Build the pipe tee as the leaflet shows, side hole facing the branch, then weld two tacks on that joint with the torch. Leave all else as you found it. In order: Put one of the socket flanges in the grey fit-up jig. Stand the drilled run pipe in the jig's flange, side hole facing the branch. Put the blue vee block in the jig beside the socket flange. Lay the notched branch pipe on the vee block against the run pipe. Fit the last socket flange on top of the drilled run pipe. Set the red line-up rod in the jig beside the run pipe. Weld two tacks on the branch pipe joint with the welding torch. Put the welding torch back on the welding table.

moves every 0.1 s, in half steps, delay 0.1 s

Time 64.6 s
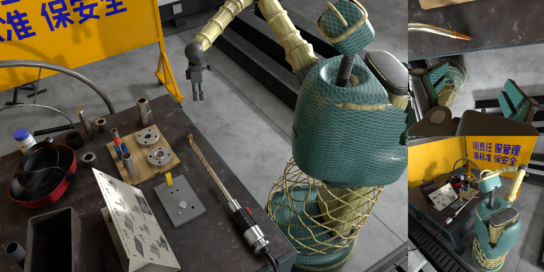C545 R476750575500600501491499600112e555659659

hold
R501494499
R501480499e500482500
R500462500e500464500
R500452497e500454500
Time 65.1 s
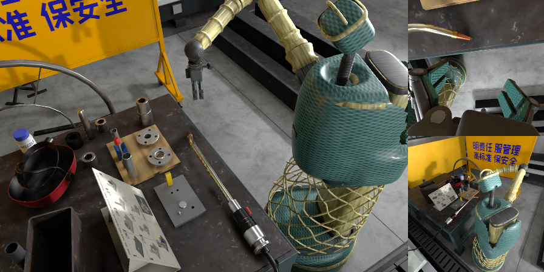C545 R476747575500600500491500600112e555658659

R500452497e501454499
R500454500e501456499
R500464500e497462500
R501482499e496474501
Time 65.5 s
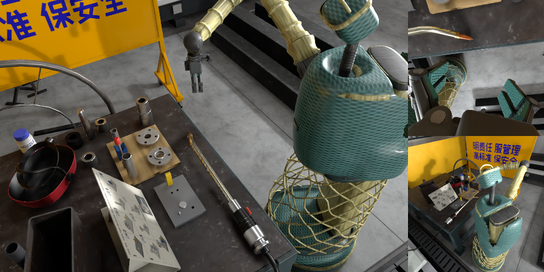C545 R476736575500600500491500600112e555648659

hold
hold
hold
hold
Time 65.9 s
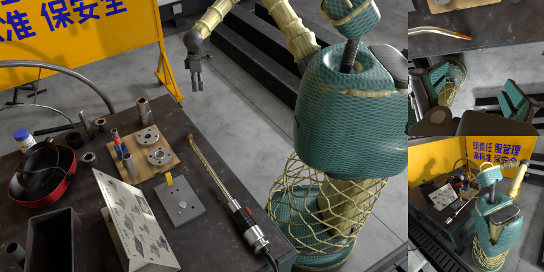C545 R476735575500600500491500600112e555645659

hold
B495500494
B484500481
B471501466
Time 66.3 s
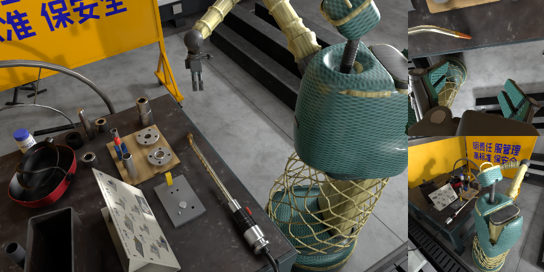C545 R477736577500600501493499600112e557645660

R510492502 B459502451
R508494503 B450503441
B444503435
B443503433
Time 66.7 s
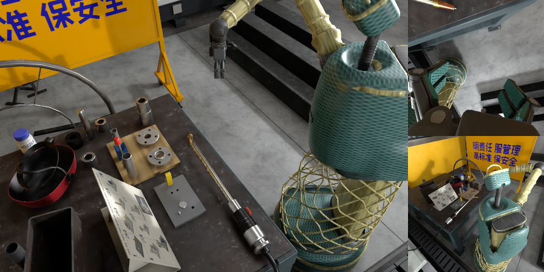C545 R510735602500600500509500600112e596645670

B445503435
B451503442
B460502454
B472501470
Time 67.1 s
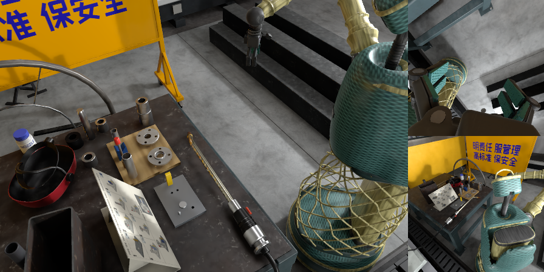C545 R553735623500600500527500596112e651645674

R492502497 B487501486
R490502495 B501500492
B513500488
R497502500 B524500478
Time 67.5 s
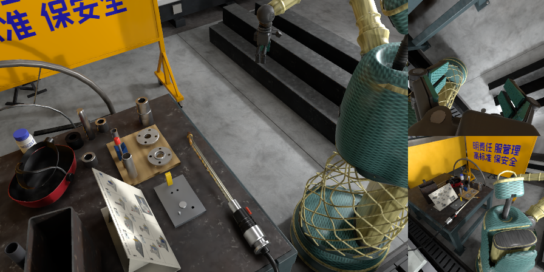C545 R561735626500600501532500595112e667645673

R500500503 B535499467
B545499458
R499502501 B553498453
R499502501 B559497447
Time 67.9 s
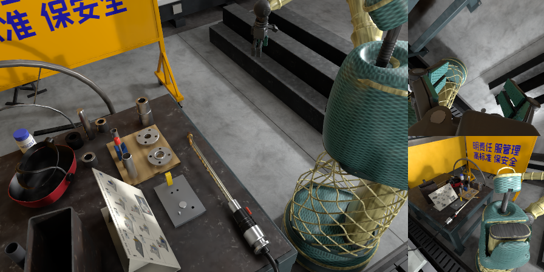C545 R558735644500600501541500591112e668645678

B563497443
B565497442
B566497441
B565497442
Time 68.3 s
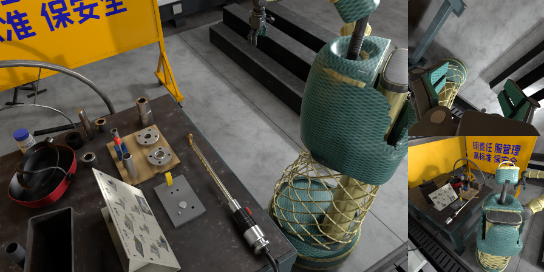C545 R559735674500600500556500583112e674645688

B561497446
B556497451
B549498457
B539499466
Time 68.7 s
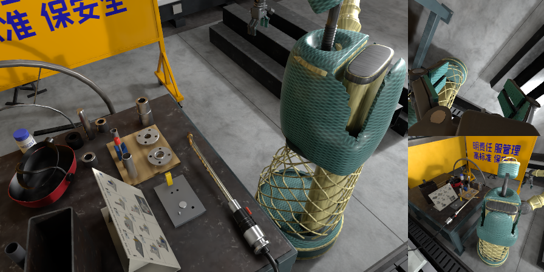C545 R564735701500600500569500572112e680645697

R499498496 B529499474
B519499483
R499496496
B502500504
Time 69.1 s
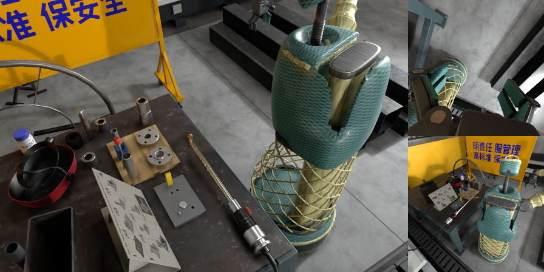C545 R568735713500600500574500568112e683645701

B500500513
B500500521
R497502500 B500500529
B500500537
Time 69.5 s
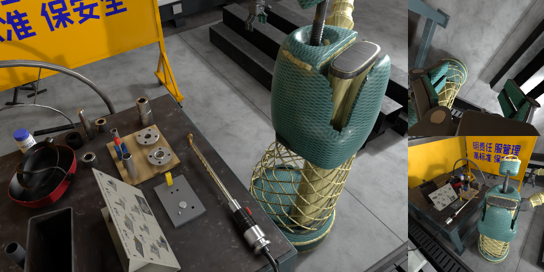C545 R560735710500600500571500571112e677645704

R497500497 B500500545
B500500551
R496500498 B501500557
B501500564
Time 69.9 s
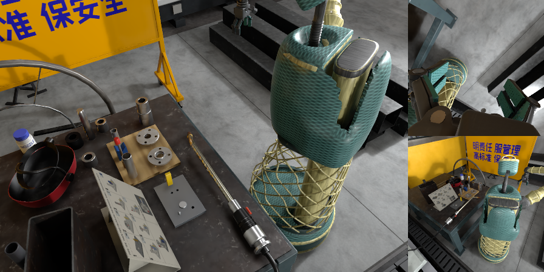C545 R537735701500600500560500580112e656644711

B501500568
B502500573
B502500577
R497498497 B501500579
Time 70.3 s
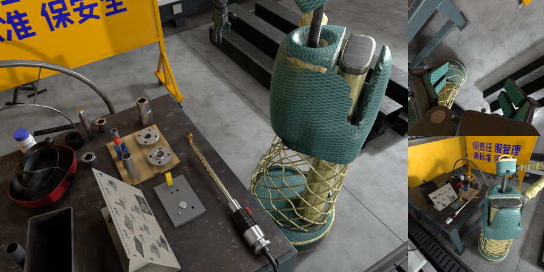C545 R506735682500600500541500591112e621644717

B501500581
B502500581
B502500582
B502500582
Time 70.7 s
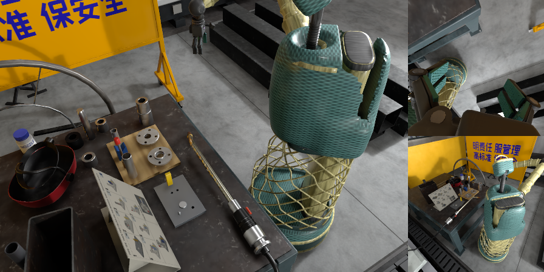C545 R475735652500600501518499598112e579644714

B501500580
B501500577
B502500573
B502500569
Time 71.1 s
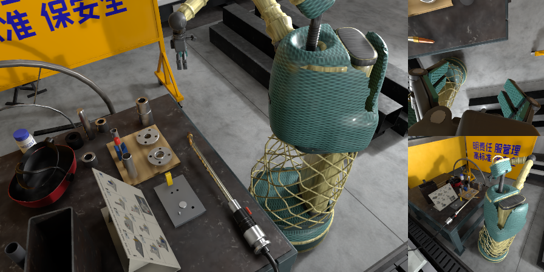C545 R454735617500600501494499600112e539644702

B501500565
R503500500 B501500559
B501500553
B501500546
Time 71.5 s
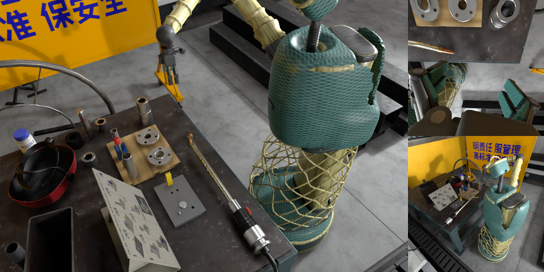C545 R443735586500600501475499597112e510644685

B501500538
R501498501 B501500530
B500500522
R501500501 B500500513
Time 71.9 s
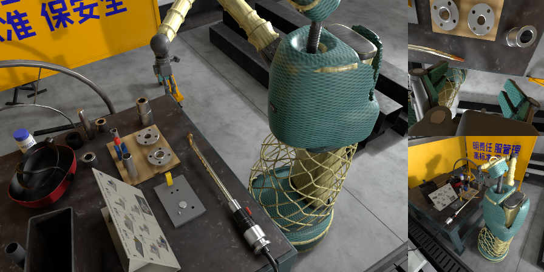C545 R440735568500600501465499593112e494644672

R501500504 B500500505
hold
hold
hold
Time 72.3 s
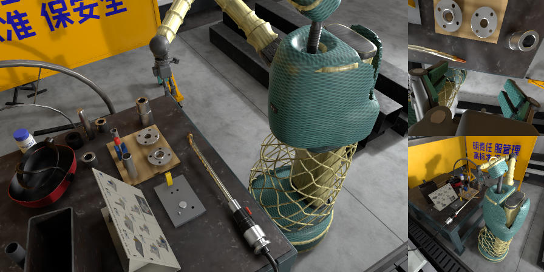C545 R440735566500600500463500593112e491644670

hold
R495508483500494500496
R491518463500486500488
R485530441500476500500
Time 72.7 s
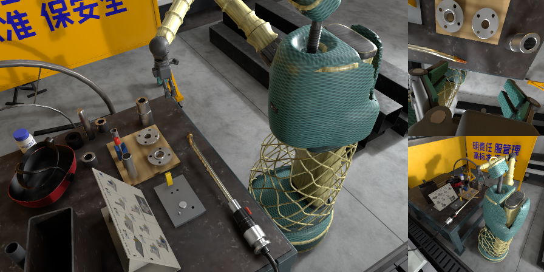C545 R439737564500600500460500592109e490644668

R479538425500468500489e446500430
R478542418500466500500e439506423
R475544415499464501491e441510419
R476546414499464501500e444514419
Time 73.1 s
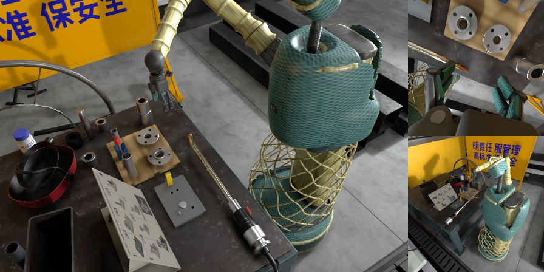C545 R435745548500600501440499580088e479643653

R476548414499464501491e445520418
R476552414499466501500e448524418
R478560418497470500497e451530418
R480570429497476500500e455536425
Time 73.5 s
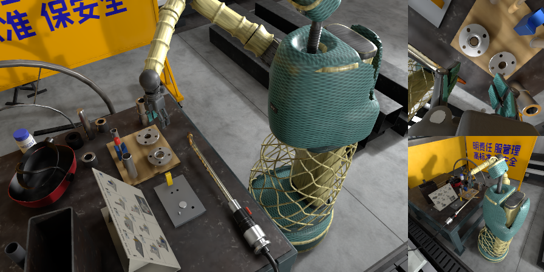C545 R430756529500600501421500561073e467647634

R482578441499484501500e458540435
R487578455499492501500e465538446
R490572468e473534457
R494554481e483524472
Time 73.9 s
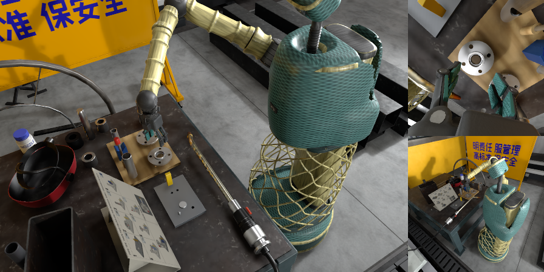C545 R426773517501600501415500553072e458655618

R498534489e491516484
R500516494e496508496
hold
hold
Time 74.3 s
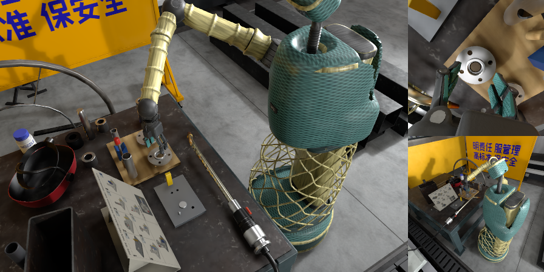C545 R426780515501600500415500553072e455660614

hold
R500518500
R501538499501500501500
R503548500
R503548500e488522487
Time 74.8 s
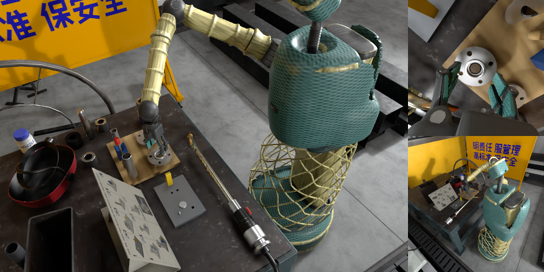C545 R426784515500600500415500553072e454661612

R501540499e488524492
R501530499e492518494
R500516500
R501504499
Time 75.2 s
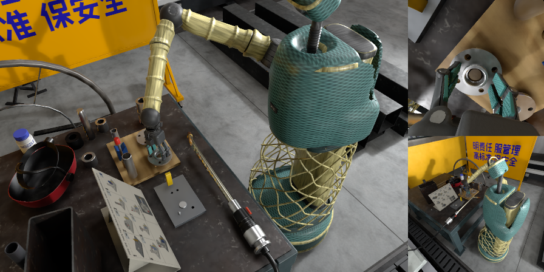C545 R426793515500600501415500553072e452665610

hold
R501498499500498500460
R500500500500498500460
R500500500501500501460
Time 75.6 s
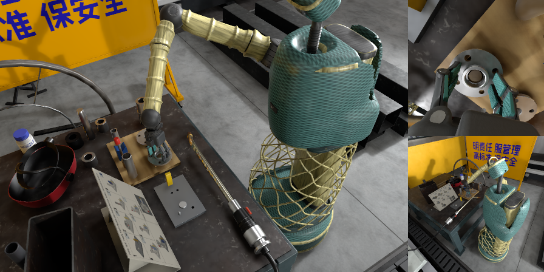C545 R426793514500600501415500552072e452666609

R500500500501500501460
R500496500500500500490
R500480500500502500490
R505456493501502501490
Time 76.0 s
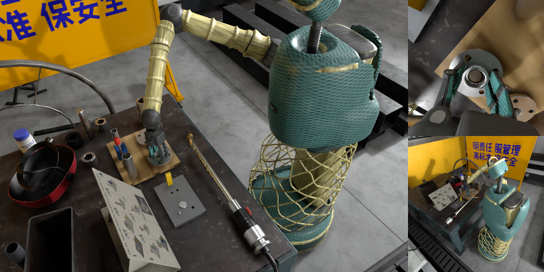C545 R426793515500600501415500552057e452665609

R514426474500504503500e516462499
R527408455499506501500e516458488
R533414438500510500500e516456467
R535432423500512500500e513462445
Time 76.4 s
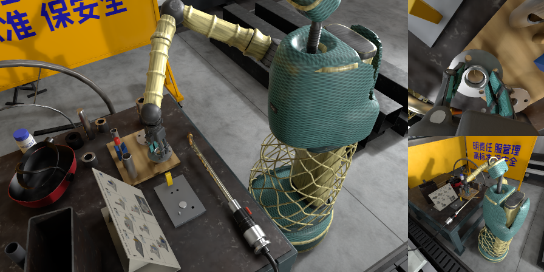C545 R429781510499600501417499555057e455658609

R539454412500512500500e510472427
R542470403500512500500e506482417
R545484401500512500500e505490410
R544490399500512500500e508494407
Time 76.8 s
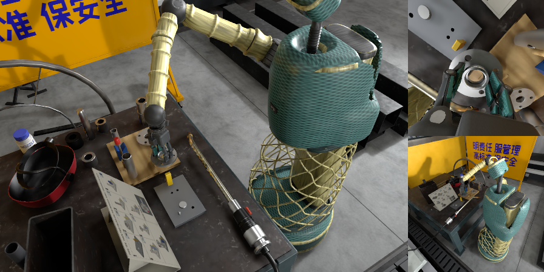C545 R437771491499600501422499563057e457652593

R542494400499512501500e511498407
R543494398499512501500e514500407
R544496399497512500500e515504406
R544506402499512499500e516510407
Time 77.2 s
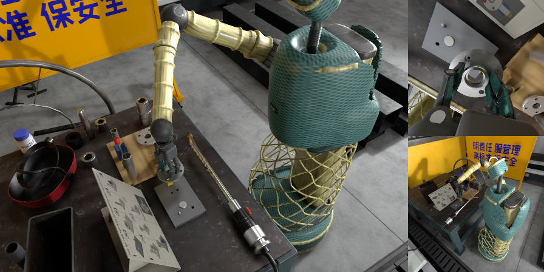C545 R447770469499600501428499570057e459652573

R540530413500512500500e513522410
R534552427499512501500e510534416
R523566450499510501500e504540435
R513568472499508501500
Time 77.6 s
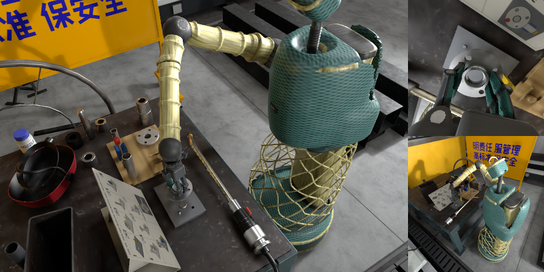C545 R456778450500600501435499576057e462657552

R508554491
R501534499
R500512503
R500500503
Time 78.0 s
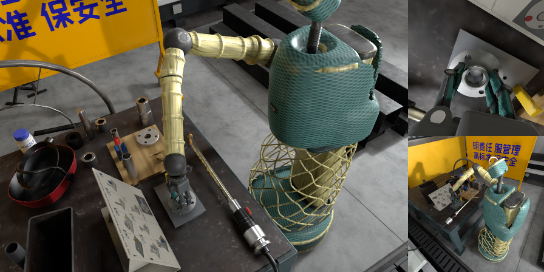C545 R458790446499600501438499579057e462664545

hold
hold
hold
R498496504500500497500
R498500504
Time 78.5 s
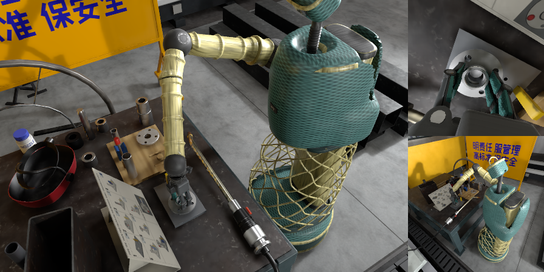C545 R457791446499600501438499578057e462664544

R499504501
R501504499
R503504500
R501504501
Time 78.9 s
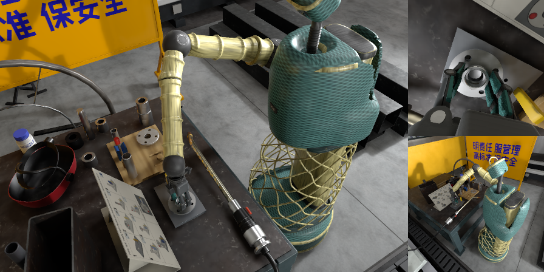C545 R457793446500600501438500578057e461666545

R501506501
R500506500e496512498
R500506500
R500504500
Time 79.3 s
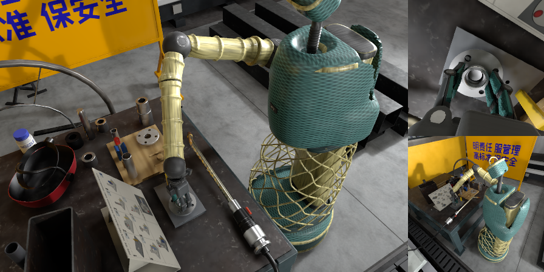C545 R457795446500600501438500578057e461667544

R500502500
R500502500
hold
hold
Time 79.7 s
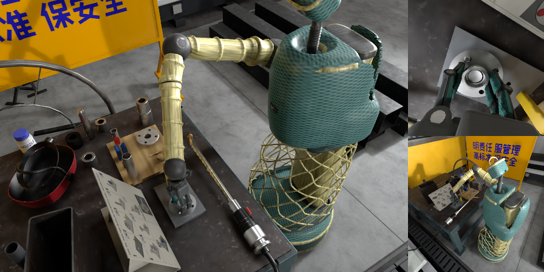C545 R457797446500600501438499578057e461668544

R500494500
hold
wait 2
R500500500500500500513
hold
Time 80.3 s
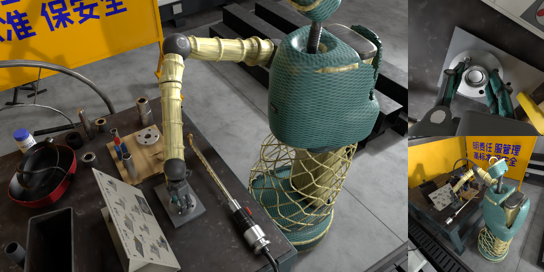C545 R457797446500600501438500578057e461668544

hold
hold
R501494501
R503478500
